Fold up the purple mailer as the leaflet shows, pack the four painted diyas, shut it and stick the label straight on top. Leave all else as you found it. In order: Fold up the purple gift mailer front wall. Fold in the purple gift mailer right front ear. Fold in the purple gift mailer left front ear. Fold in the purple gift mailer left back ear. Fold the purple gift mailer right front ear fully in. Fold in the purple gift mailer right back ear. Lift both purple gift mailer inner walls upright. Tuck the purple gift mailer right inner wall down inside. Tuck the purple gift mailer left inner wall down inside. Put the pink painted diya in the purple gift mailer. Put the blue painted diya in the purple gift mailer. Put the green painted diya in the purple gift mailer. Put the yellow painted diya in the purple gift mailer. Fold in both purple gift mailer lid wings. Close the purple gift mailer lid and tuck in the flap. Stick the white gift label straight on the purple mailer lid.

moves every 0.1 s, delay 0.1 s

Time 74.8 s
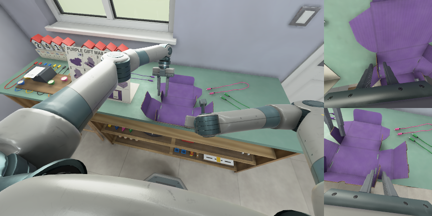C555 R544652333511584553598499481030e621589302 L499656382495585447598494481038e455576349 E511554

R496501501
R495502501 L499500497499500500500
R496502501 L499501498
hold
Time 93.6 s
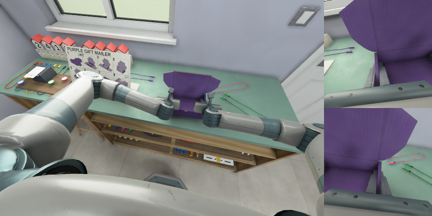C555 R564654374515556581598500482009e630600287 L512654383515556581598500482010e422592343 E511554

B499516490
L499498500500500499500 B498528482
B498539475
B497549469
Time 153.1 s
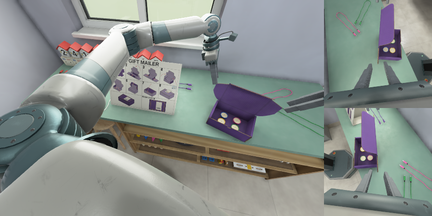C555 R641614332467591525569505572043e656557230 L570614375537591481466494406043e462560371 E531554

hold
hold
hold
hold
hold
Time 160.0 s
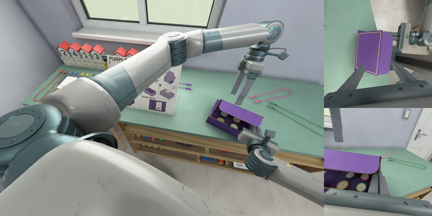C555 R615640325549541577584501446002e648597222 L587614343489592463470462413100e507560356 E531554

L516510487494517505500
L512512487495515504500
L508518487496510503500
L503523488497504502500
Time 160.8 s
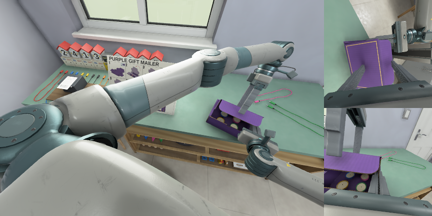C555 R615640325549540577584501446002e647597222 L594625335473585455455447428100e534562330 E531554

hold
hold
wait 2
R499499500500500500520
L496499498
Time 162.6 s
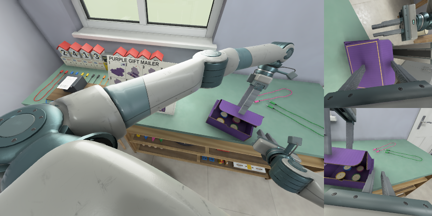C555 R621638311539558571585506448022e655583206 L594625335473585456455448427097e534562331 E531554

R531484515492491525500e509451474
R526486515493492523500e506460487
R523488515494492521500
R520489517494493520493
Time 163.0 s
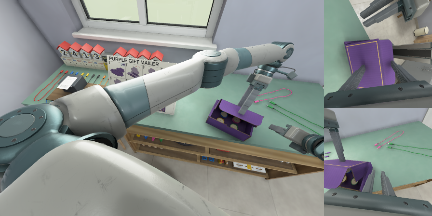C555 R633634316513574566586525455022e658565197 L594625336473585456455448427097e534562331 E531554

R512493522494493521500
R504496528493492522500e501502532
R498499534493491523493e499515542
R489503541492490525500e495531555
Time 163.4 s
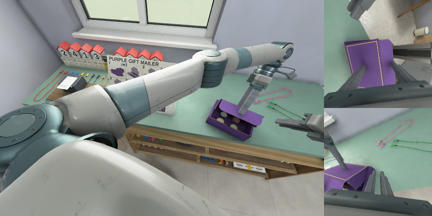C555 R639631325485580559580544461007e659561205 L594625336473585456455448427097e534562331 E531554

R481506548492490527500e489538570
R473509552492489529493
R470512550492490527500
R467517546493491524500
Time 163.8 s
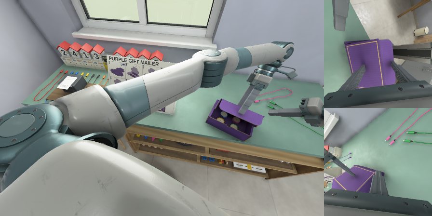C555 R634633339457576548569562464000e656570222 L594625336473585456455448427097e533562331 E531554

R462526539496495515500
R457536534498498507500
R454543527e477526532
R455542522e479523526
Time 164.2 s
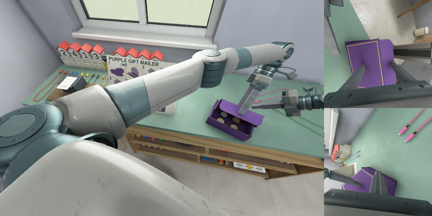C555 R622642354437567539557574465000e646581245 L594625335473585456455448427097e533562331 E531554

R462535516e483519519 L496499497
R472525510e487515514
R484514505
hold
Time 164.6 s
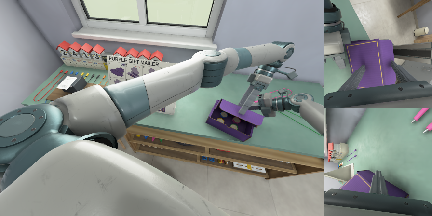C555 R609655360437567539557574464000e641588251 L594625335473585456455448427097e534562331 E531554

R497500500
hold
hold
R495498494
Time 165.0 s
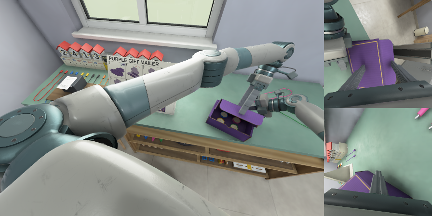C555 R607656361437567539557574464000e640588252 L594625335473585456455448427097e533562331 E531554

R492499489500500501500 L496500498500500500497
R493499489 L495501499503500498500
L493502500506500497500
L493505501510501493500e469504535
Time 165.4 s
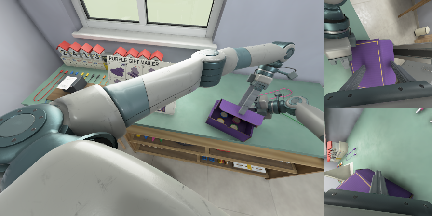C555 R605656358437567539557574464000e641589249 L593625335474587459454451426094e530563335 E531554

L495508502514500491491e468503533
L496511501518500488500
L497513499520500487489
L498514498520500487500
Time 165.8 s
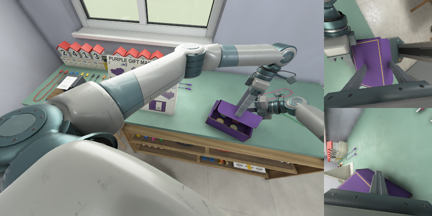C555 R606656358437567539557574464000e642589249 L593628336483595474450469419077e521564344 E531554

L498514498518500488492
L498513498517500489500
L497513498515500490496
R498499500 L496514497516500490500
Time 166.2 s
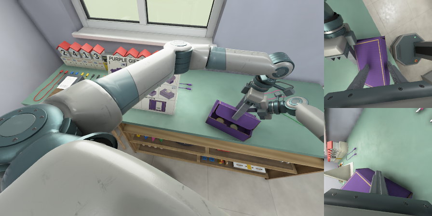C555 R606656358437567539557574464000e642589249 L592633335497600495447494415065e511565352 E531554

L496516496516500489500
L496516496516500489500
L496515496515500490500
L496514497513500492500
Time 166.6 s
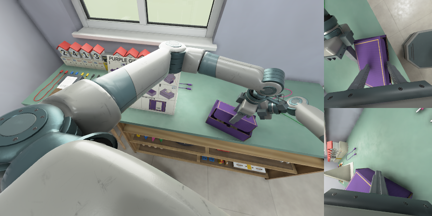C555 R606656358437567539557574464000e642589249 L591638333509599514448517416065e507567355 E531554

L496512496509500495503e499503500
L494509492499500501500
L492507489489501507521
L492506489481501512500
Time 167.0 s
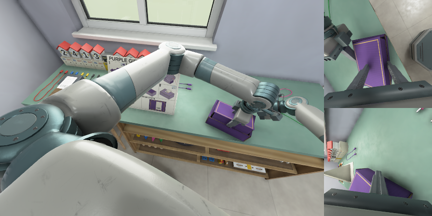C555 R605656358437567539557574465000e642589249 L590642331512597519449523417087e506569355 E531554

L494505492479500513505
L496508495484500510500
L497511497
L498511499
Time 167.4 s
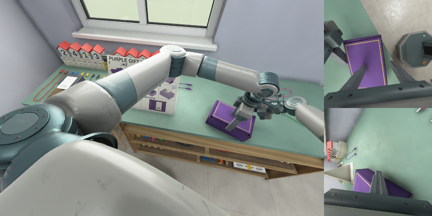C555 R605657358437567539557574464000e642589249 L589645329500600500447500415092e507571353 E531554

L498508499
hold
hold
hold
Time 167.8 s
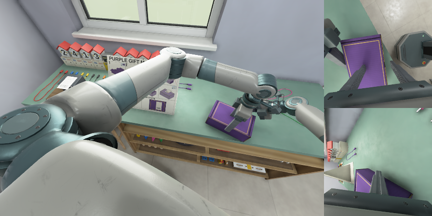C555 R606656358437567539557574464000e642589249 L589646329501600501447501415092e507572353 E531554

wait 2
R517481492 L491482502
R535463484 L481464505499499501494
R550448476 L462457512501498500500
R550445471500500500514e520470476 L445466516502498500489
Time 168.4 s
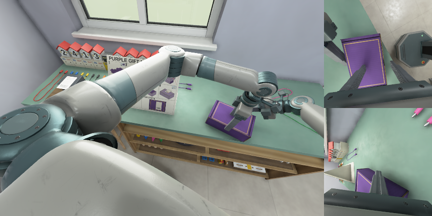C555 R610652356437567539556574464000e644586246 L586642329500600500447500415092e505570355 E531554

R548445470e518470477 L430479521503498499500e439487531
R548446471500500500521e516470479 L423486524503497500495e431489529
R546449471e512475481 L420490525503497500500
R544452472500500500507e510476484 L419491525503497500495
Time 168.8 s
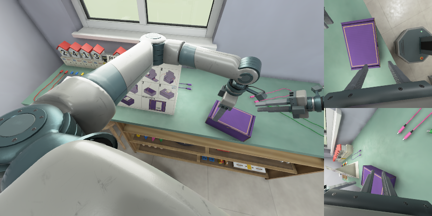C555 R628633347437567540557574464033e651576237 L566632336502600504450504414076e486564365 E531554

R535460476 L419491525504497500500
R525469482 L419491525504496500495
R513483489 L419491525504496500500
R505492495 L420491525503497500496
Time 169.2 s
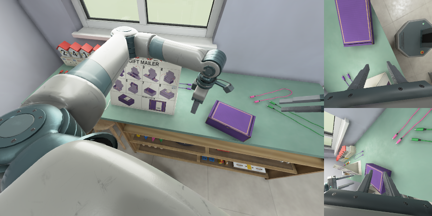C555 R642619338437567540556575465040e655569231 L539629344503600509453509412066e458562372 E531554

L419492524503497500500
L419493523503497500500
L418495521502496500500e410490480
R499499499 L419497518502496500500
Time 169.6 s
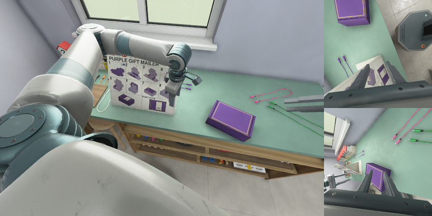C555 R644617337437567540556575464040e655568230 L511626352503599513457513411062e428559370 E531554

L419498517501496500500
L419499516501496500500
L418499516501496500500
L418500516501496500500
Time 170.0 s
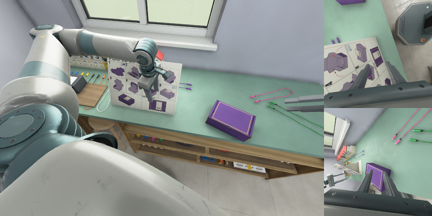C555 R644617337437567540556574464040e655568231 L484625359504599515461515409062e397556358 E531554

L418499516501496500500
L419499516501495499500
L419499516501495499500
L419499515502495499500
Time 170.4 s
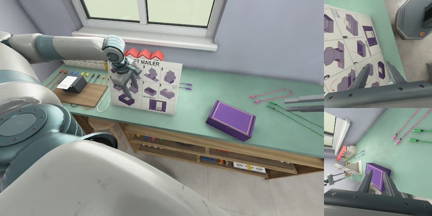C555 R644617337437567540557574464040e656568231 L456625364504599516465516408062e370553336 E531554

L419499516502496500500
L419499516502496500500e466489439
L419499516501496500500e473492444
L419499515501496500500e478495448
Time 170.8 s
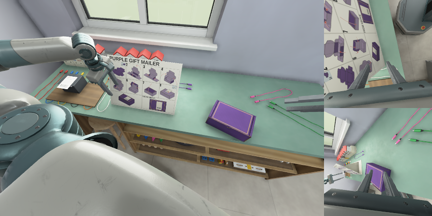C555 R644617337437567540557574464040e656568231 L428625370504598517471518406062e354548312 E531554

L419500515503496499500e482493450
L419500515506497499500e485496452
L419499516508497498500e488497455
L419498516509497498500e491498460
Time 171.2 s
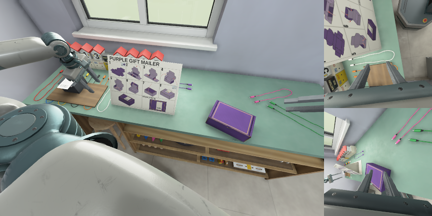C555 R644617337437567540557574464040e656568231 L400626376505598520475521405062e347546294 E531554

L419499516509497498500e493502465
L419499515509497499500e495504471
L419498516509497499500e497506480
Re499503502 L420499515508497498500e498509486
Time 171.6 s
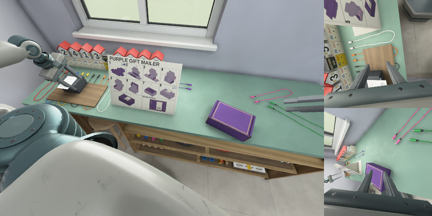C555 R644617338437567540557574464040e656568232 L368626382507595531479532407062e344547278 E531554

L425502514508497498500e498513492
L434505513508497498500
L453512509
L472515505
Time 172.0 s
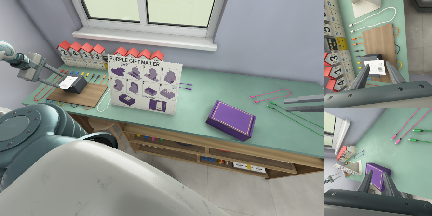C555 R644617338437567539557574464040e656569232 L343627387509591540484541410062e344551276 E531554

L489512502
hold
hold
hold
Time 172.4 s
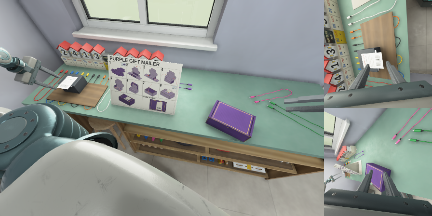C555 R644617338437567540557574464040e656569232 L338631388508591541484542411062e344553277 E531554

hold
hold
L501499498
R502500498 L502499497
L502498497
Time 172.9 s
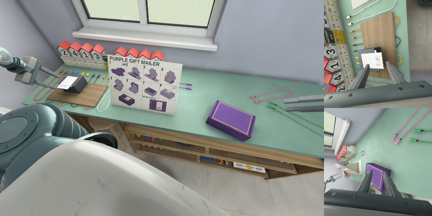C555 R644617338437567540557574464040e656569232 L338631388508591541484542411062e344553277 E531554

L502498498
R500499499
hold
hold
L503514510501500500500
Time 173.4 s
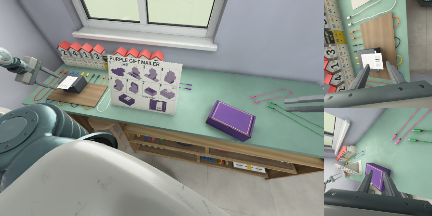C555 R645617338437567540557574464040e656569232 L338631387508591541484542411062e344552277 E531554

L505528520
L506535523501500501500
L504529518
L502514509
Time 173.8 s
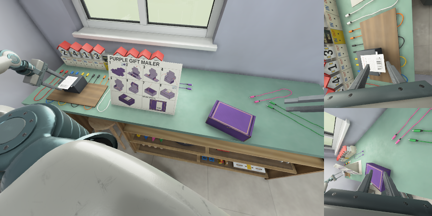C555 R645617338437567540557574464040e656569232 L340639393508591542484542411062e345554284 E531554

L501499503501500500496
L501490499
L500488498501500500487
L500490497
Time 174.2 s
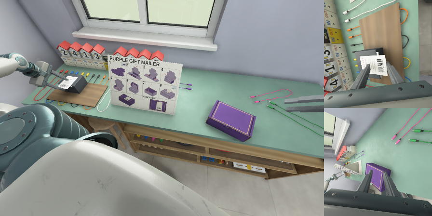C555 R645617338437567540557574464040e656569232 L340641395507590542484543411048e346555286 E531554

L500493496500500500482
L499493495
L500495495500500500485
L499494495
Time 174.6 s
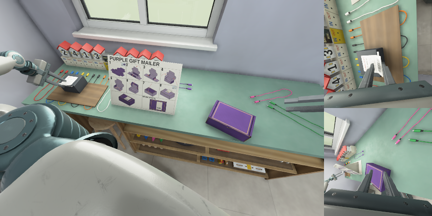C555 R645617338437567540557574464040e656569232 L340639394507590542484543411028e345554285 E531554

L500494495500500500488
L500493498
L501494500
hold
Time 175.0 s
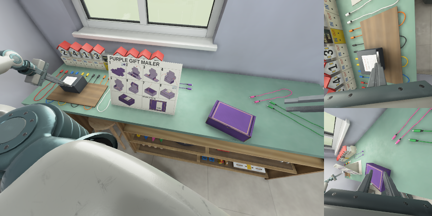C555 R645617338437567540557574464040e656569232 L340638393507590542484543411000e345554283 E531554

L501496501
L501489504e501502502
L502480508
L503472512
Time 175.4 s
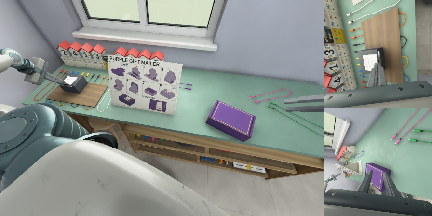C555 R645618338437567540557574464040e656569232 L340636394507590542484543411000e345555284 E531554

L503469514
L504466517
L504462519
L504456516
